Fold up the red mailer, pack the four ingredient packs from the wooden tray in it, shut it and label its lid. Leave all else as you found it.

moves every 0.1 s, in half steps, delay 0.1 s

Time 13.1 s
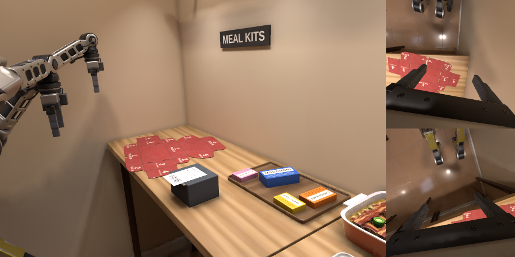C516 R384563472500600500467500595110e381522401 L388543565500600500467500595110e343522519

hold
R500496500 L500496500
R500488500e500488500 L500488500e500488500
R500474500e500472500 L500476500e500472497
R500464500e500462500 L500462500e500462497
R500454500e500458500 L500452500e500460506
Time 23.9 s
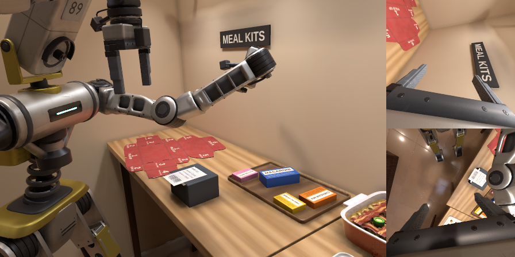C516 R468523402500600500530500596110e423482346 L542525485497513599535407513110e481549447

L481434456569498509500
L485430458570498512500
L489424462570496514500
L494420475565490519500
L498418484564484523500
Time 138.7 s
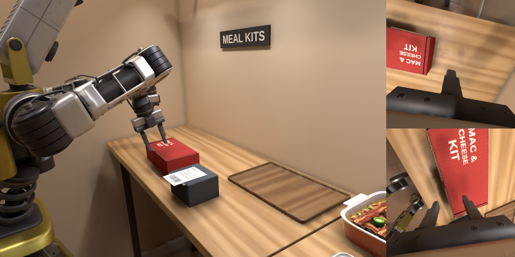C516 R462590494527596501586475544055e474511432 L448582554500600500452501588000e378537542

R518494401495508468496
R518496401497508466500
R518496401497508466496
R518498401495508468500
R515502404495508468497
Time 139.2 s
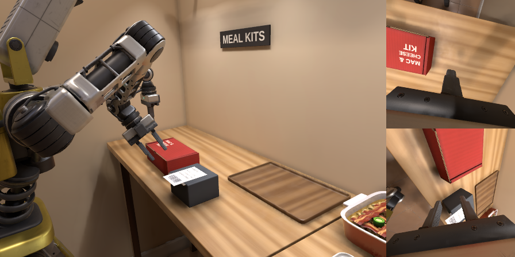C516 R467589467556583496577450539044e471498425 L448582554500600500452500588000e378537542

R514506411497506469500e471486516
R513508421497506472500
R510508435497506477500
R506510450497504483500e498520520
R504506473
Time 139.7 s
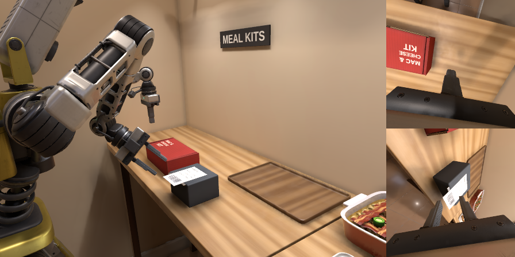C516 R471590444576564490563431536041e465495429 L448582554500600500452500588000e378537542

R501502493499502499500
R500500500
hold
hold
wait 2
R499502499
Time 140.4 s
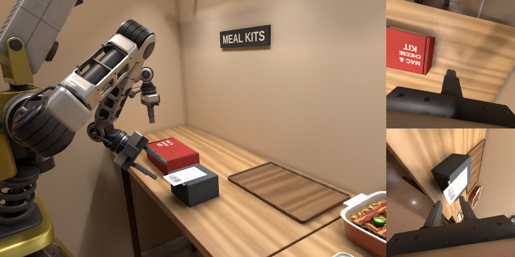C516 R471591440578561488561429536041e466497430 L448582554500600500452500588000e378537542

hold
hold
hold
R525520497
R548536493e535530492
R545536494e548538485
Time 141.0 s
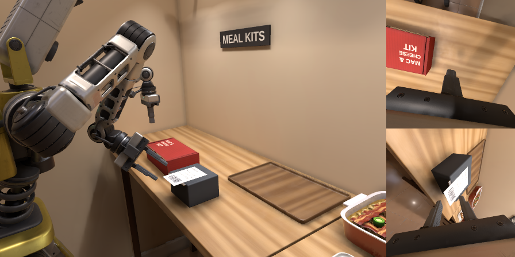C516 R473593440578561488561429536041e467498430 L448582554500600500452500588000e378537542

R531524494500498500490e534528488
R514502497e513504490
R503484500500500500483
R499478499 L500500500
R499478499
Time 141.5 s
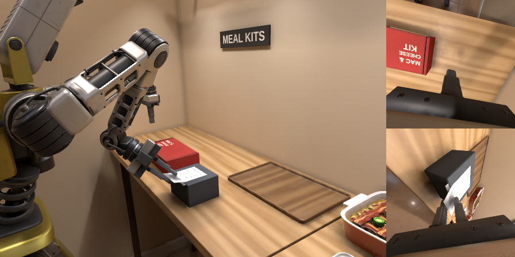C516 R481596439578561488561430536014e473503427 L448582554500600500452500588000e378537542

hold
R500496500
hold
R500500500500500500486
hold
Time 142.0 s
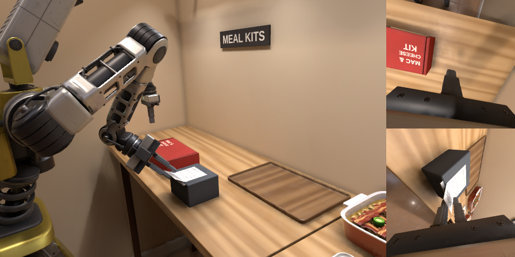C516 R480593438578561488561430536014e473500425 L448582554500600500452500588000e378537542

hold
hold
R497496500
R496486499
R494468497
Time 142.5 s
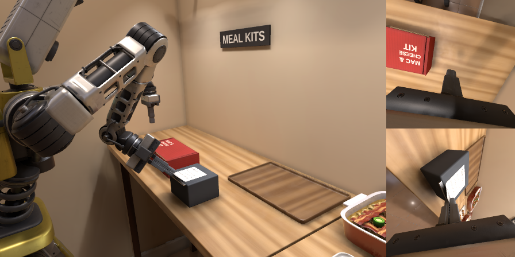C516 R481592439578561488561429536000e473500425 L449582554500600500452500588000e378537542

R493452496
R489434492
R484418490
R486430492
R494466494
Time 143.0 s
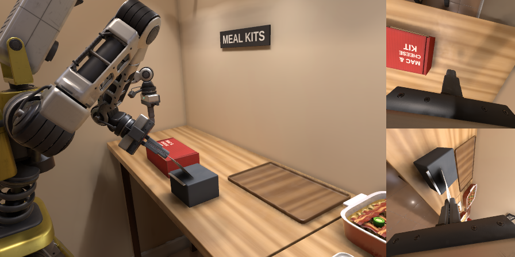C516 R477575437578562489561429536000e471489414 L448582554500600500452500588000e378537542

hold
hold
hold
R500494525501484499500
R502488549501468499500
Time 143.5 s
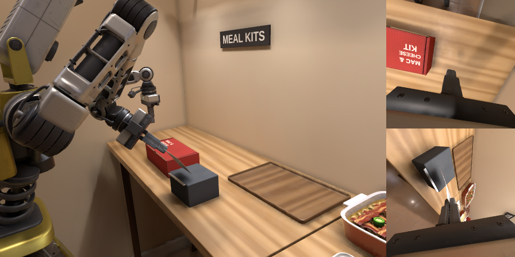C516 R477573437578561489560430537000e471486411 L448582554500600500452500588000e378537542

R502488558500464500500e494490492
R504490559500464500500e496492490
R501494559500462500500
R501496559500462500500
R501498557500464500500
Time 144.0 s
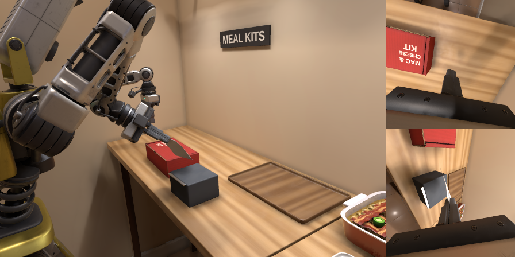C516 R478570453577561517544429556000e470484409 L448582554500600500452500588000e378537542

R500500558500464500500
R500502558500464500500
R500502558500462500500
R500504558501462501500
R497504558501464501500e514508491
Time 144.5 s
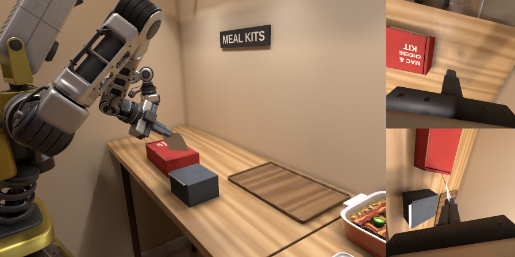C516 R478571469567561542522429567000e473486407 L448582554500600500452500588000e378537542

R497504558500464500500e511508494
R497504558500462500500e515512493
R498504557500464500500
R497504555500464500500e528528488
R494504555501462501500e542544482
